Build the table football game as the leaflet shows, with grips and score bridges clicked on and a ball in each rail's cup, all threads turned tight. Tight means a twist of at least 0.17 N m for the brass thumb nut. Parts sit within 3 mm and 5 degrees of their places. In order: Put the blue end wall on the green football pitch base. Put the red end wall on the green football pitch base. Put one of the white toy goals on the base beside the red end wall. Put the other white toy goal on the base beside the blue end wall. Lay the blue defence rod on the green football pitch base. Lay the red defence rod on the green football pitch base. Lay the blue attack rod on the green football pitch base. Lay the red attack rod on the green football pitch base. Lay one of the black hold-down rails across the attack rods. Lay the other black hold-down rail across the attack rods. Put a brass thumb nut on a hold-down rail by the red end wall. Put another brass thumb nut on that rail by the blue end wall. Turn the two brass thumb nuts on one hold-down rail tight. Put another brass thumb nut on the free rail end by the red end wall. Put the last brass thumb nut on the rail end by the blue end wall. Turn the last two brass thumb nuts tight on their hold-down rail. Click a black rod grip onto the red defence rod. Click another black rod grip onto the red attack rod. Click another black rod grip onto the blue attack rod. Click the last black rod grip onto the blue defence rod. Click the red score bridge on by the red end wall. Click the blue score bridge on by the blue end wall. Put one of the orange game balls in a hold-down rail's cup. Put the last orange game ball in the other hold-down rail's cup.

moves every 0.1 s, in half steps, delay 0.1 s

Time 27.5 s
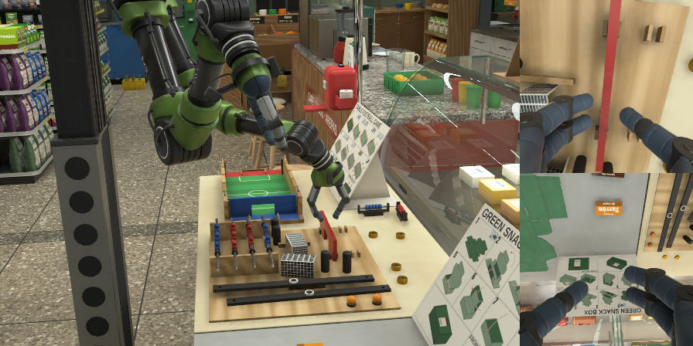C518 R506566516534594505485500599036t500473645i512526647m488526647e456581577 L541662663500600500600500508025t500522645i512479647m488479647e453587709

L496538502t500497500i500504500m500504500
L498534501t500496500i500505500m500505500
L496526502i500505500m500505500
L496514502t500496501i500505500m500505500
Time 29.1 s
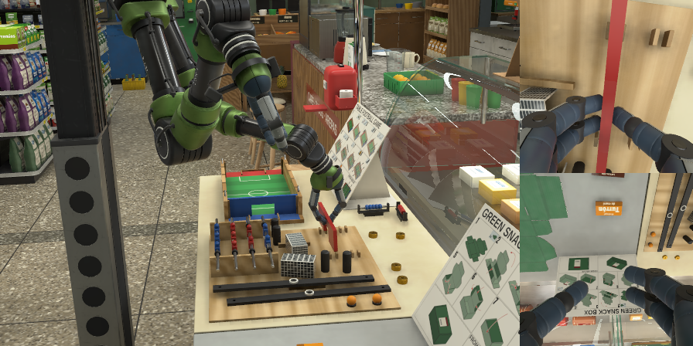C518 R506567515534594505485500599036t500473645i512526647m488526647e456581577 L540663666500600499599500513004t500512644i512490646m488490646e453587709

L456428615498454501500
L450438632498454501500
L449446640499454503500
L448454642501454502500
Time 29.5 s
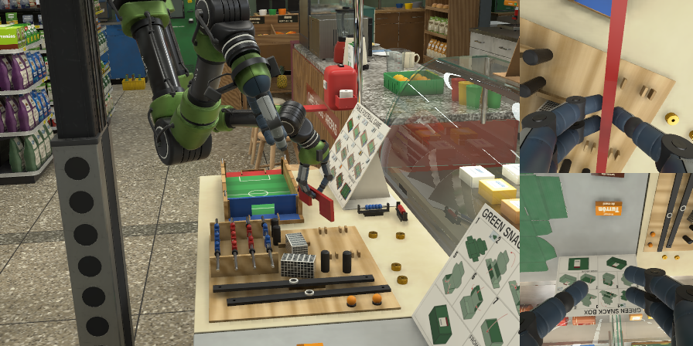C518 R506566516534594505485500599036t500473645i512526647m488526647e456581577 L533650686501600498592500539004t500512644i512490646m488490646e441593719

L449460644501456502500
R498498501 L449466644501458502500
L450470646500458500500
L449476649500458500500
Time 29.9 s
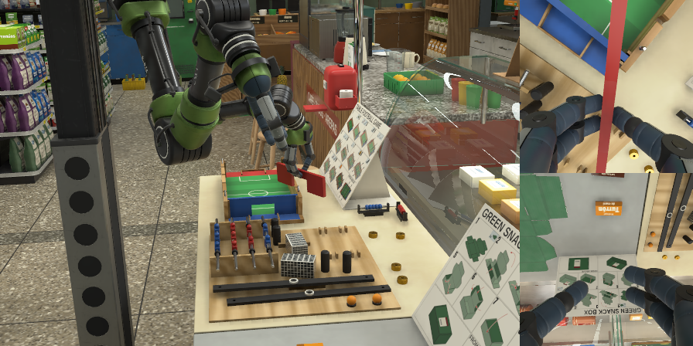C518 R506566516534594505485500599036t500473645i512526647m488526647e456581577 L524643711500600497579502562004t500512644i512490646m488490646e429595727

L449480650500460500500
L449484650501462502500
L449486650501462502500
L449490650500462500500
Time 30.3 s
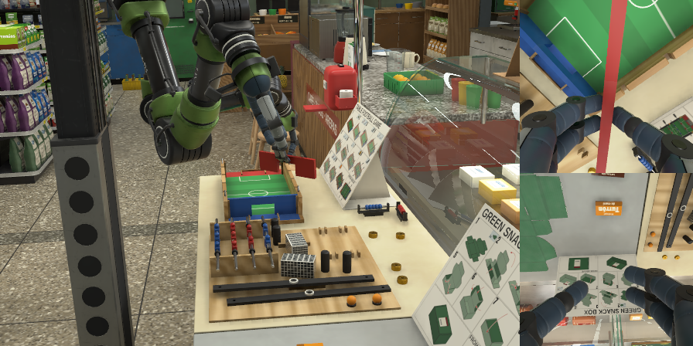C518 R506566516534594505485500599036t500473645i512526647m488526647e456581577 L515639737501600496561502579004t500512644i512490646m488490646e419596730

L449492650500462500500
L449496650500462500500
L449500650502464499500
L449504650502464499500
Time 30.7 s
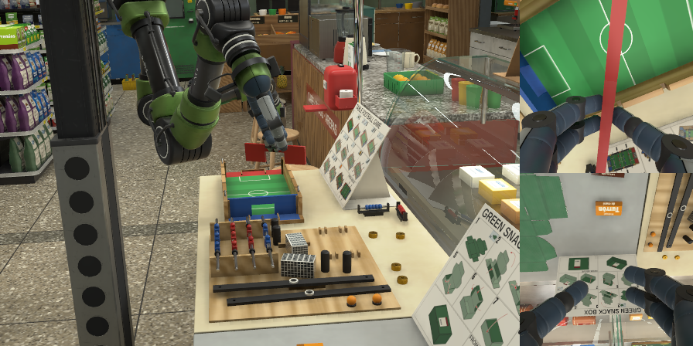C518 R506566515534594505485500599036t500473645i512526647m488526647e456581577 L506638763502600495541504591004t500512644i512490646m488490646e415595729

L450508652502464499500
L452512651500464500500
L452518651502464499500
L453522644502464499500
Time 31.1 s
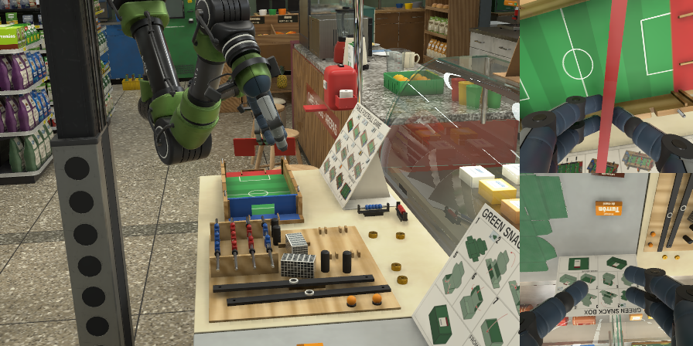C518 R506566515534594505485500599036t500473645i512526647m488526647e456581577 L497640789504600495520504598004t500512644i512490646m488490646e418596729

L456526635502466499500
L461530617500470500500
L468532597502474499500
L476532571502480499500
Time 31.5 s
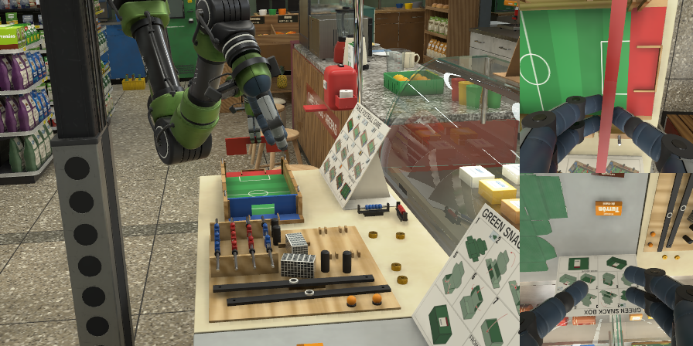C518 R506566516534594505485500599036t500473645i512526647m488526647e456581577 L490644812506600495500505600004t500512644i512490646m488490646e425595735

L484530548502486499500
L491520525
hold
hold
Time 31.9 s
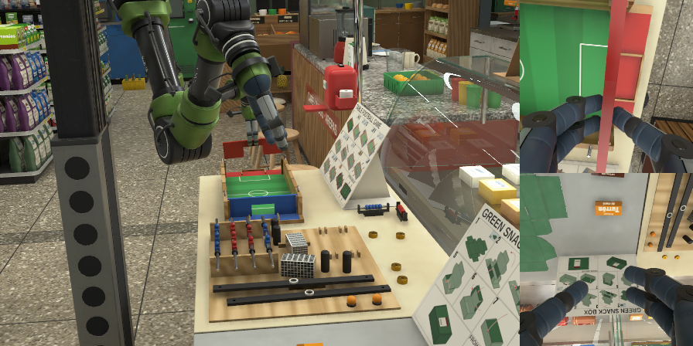C518 R506566516534594505485500599036t500473645i512526647m488526647e456581577 L487649820506600496492504600004t500512644i512490646m488490646e428595739

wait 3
Lt500485493i500514494m500514494
hold
hold
L497502499
L496508500497498499500
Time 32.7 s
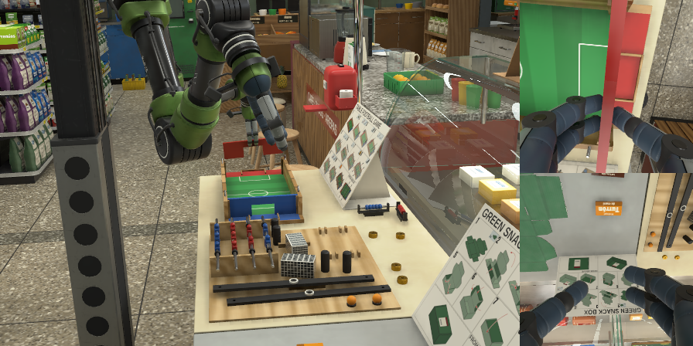C518 R506566516534594505485500599036t500473645i512526647m488526647e456581577 L487649820506600497492504600004t500512644i512490646m488490646e428595739

L496512502496498500500
L497512503
L498512501
L496512500
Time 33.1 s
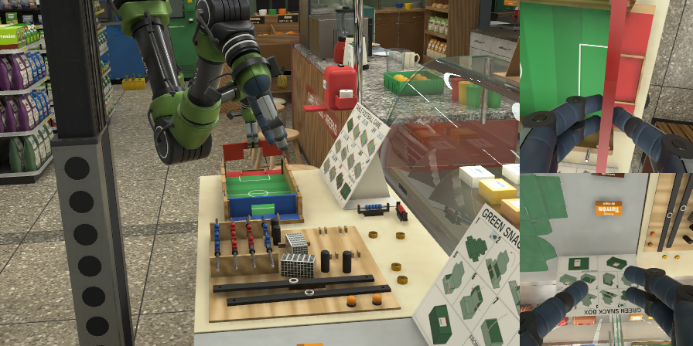C518 R506566516534594505485500599036t500473645i512526647m488526647e456581577 L487651820506600495491506599004t500512644i512490646m488490646e429595740

L494512501
L496512502499500503500
L498512501501500506500
L503512501499500509500
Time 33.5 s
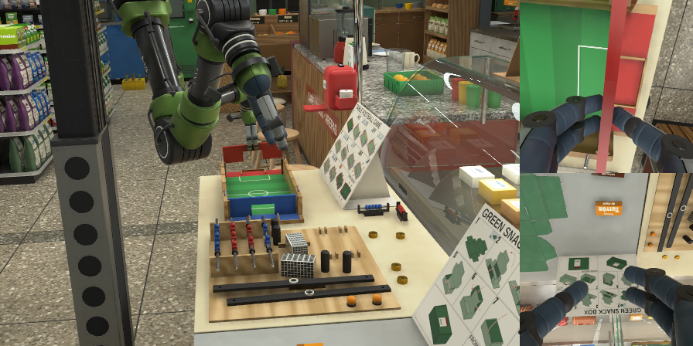C518 R506566516534594505485500599036t500473645i512526647m488526647e456581577 L487653820505600495491506599004t500512644i512490646m488490646e429595740

L503512501
L503508501500500504500
hold
hold
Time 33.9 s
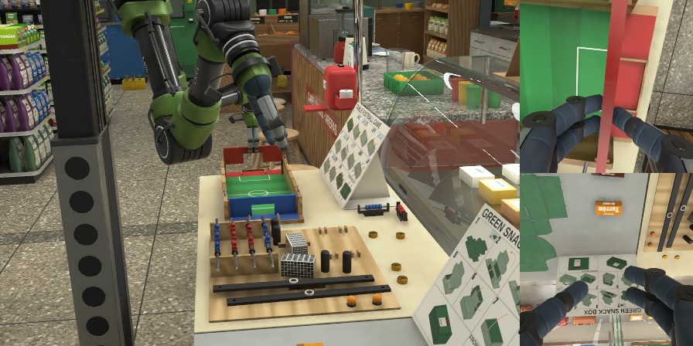C518 R506566516534594505485500599036t500473645i512526647m488526647e456581577 L487656820501600495491506599004t500512644i512490646m488490646e430595741

hold
hold
L498512501
L498526501
L496536502
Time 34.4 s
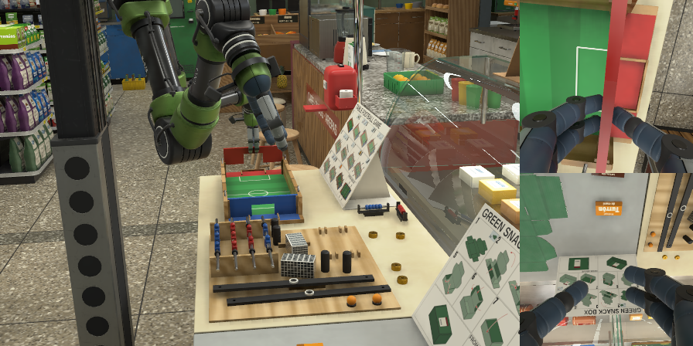C518 R506566516534594505485500599036t500473645i512526647m488526647e456581577 L488657820501600495491505599004t500512644i512490646m488490646e431594742

L496538502
L498538501
L497538499
L497534499
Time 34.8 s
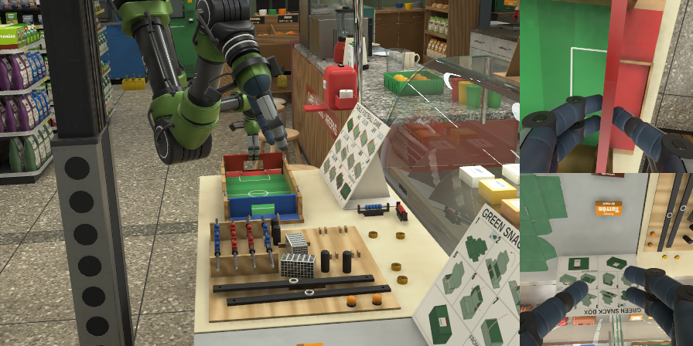C518 R506566516534594505485500599036t500473645i512526647m488526647e456581577 L487664820501600495491505599004t500512644i512490646m488490646e431594742

L497528499t500489495i500511495m500511495
L498516501t500496499i500504499m500504499
Lt500501500i500499500m500499500
Lt500502500i500498500m500498500
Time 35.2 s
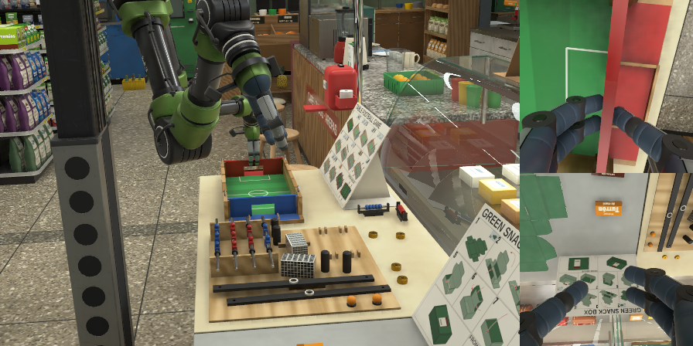C518 R506566516534594505485500599036t500473645i512526647m488526647e456581577 L487668820501600495491505599005t500513645i512490646m488490647e431594743

L498500501t500503500i500497500m500497500
Lt500504500i500496500m500496500
Lt500506500i500493500m500493500
Lt500504500
hold
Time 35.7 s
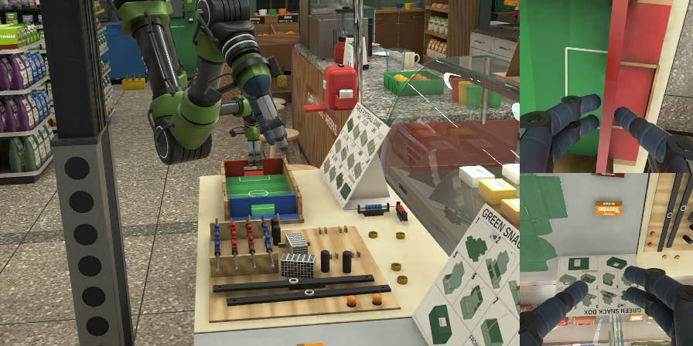C518 R506566516534594505485500599036t500473645i512526647m488526647e456581577 L487668820501600495491505599015t500518645i512485647m488485647e432594743

Li500498500
Lt500501500m500499500
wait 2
L498490501
L498480501
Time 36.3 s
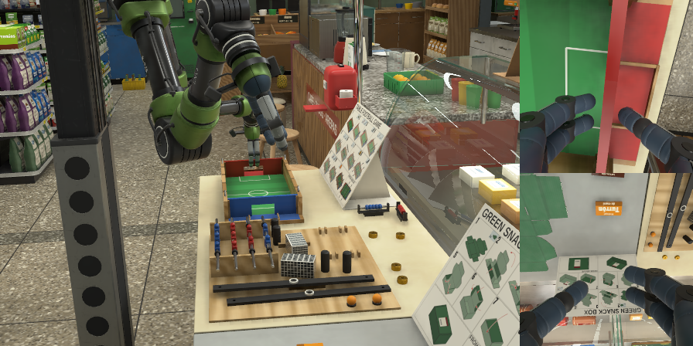C518 R506566516534594505485500599036t500473645i512526647m488526647e456581577 L487668820501600495491505599022t500521645i512481647m488481647e432594743

L497470499498496501500
L498468496496492500500t500505500i500495500m500495500
L499470487493486499500t500513500i500487500m500487500
L501474478493482499500t500520500i500479500m500479500
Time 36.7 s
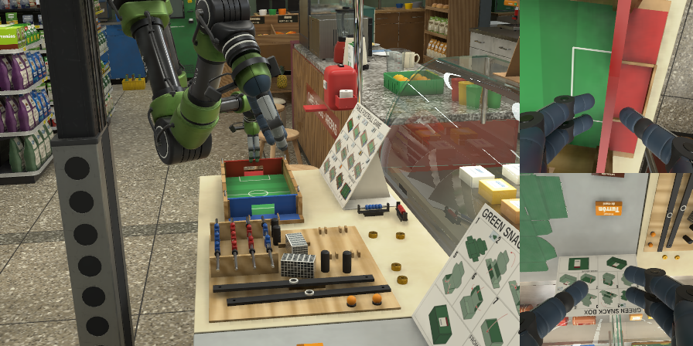C518 R506566516534594505485500599036t500473645i512526647m488526647e456581577 L487663819501600493488507599027t500523645i512478647m488478647e431594742

L501480467491478499500t500525500i500475500m500475500
L501484462490476498500t500527500i500473500m500473500
L501486456488474497500i500480500
L502488454488474497500
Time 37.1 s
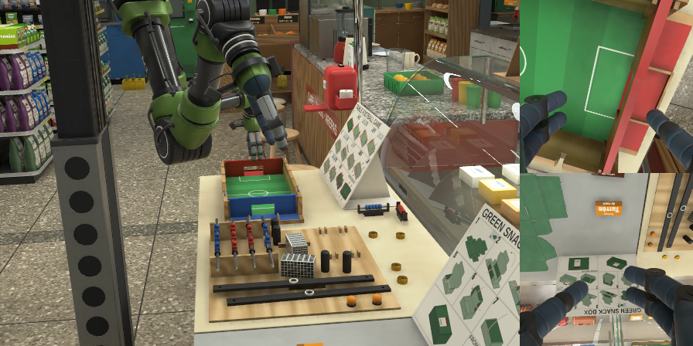C518 R506566516534594505485500599036t500473645i512526647m488526647e456581577 L488660813504599489475512596086t500553646i512449647m488449647e431594741

L503488451488472497500
L503490446488470497500
L503490442489468494500
L502492440489468494500
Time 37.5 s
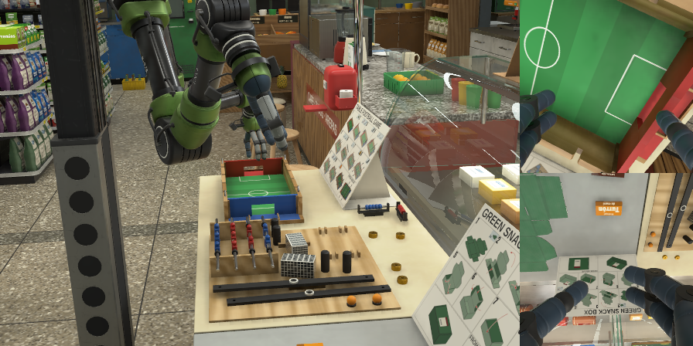C518 R506566516534594505485500599036t500473645i512526647m488526647e456581577 L489658804509598483458519589099t500559645i512442647m488443647e429595739

L505492437489468494500
L505494435489466494500
L505494430489464494500
L504496429491464493500
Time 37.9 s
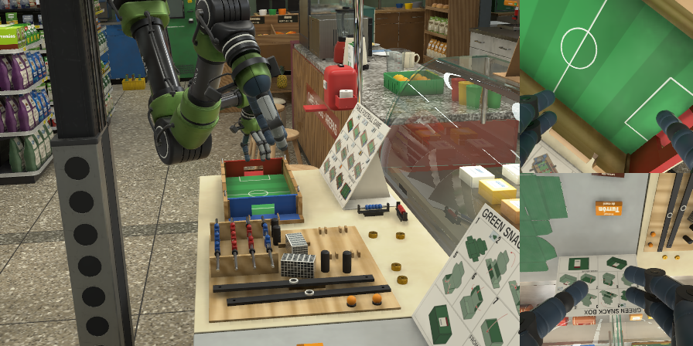C518 R506566516534594505485500599036t500473645i512526647m488526647e456581577 L491656792517596480442526577099t500559645i512442647m488443647e426595735

L505496426491462493500
L506496423492460492500
L506496419492458492500
L507498414492458492500
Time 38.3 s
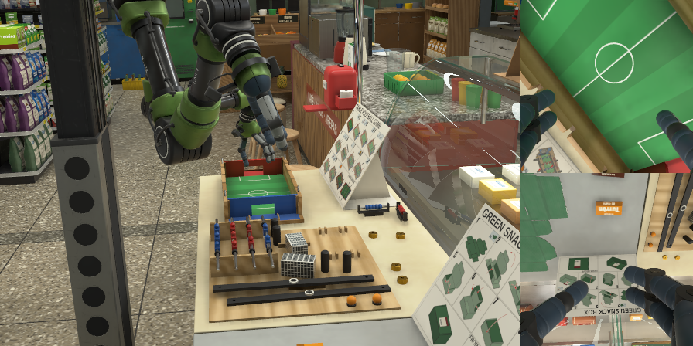C518 R506566516534594505485500599036t500473645i512526647m488526647e456581577 L492655778526595481426532559099t500559645i512442647m488443647e420596730

L508498412493458494500
L508498412495456493500
L509500409495454493500
L509500409495454493500
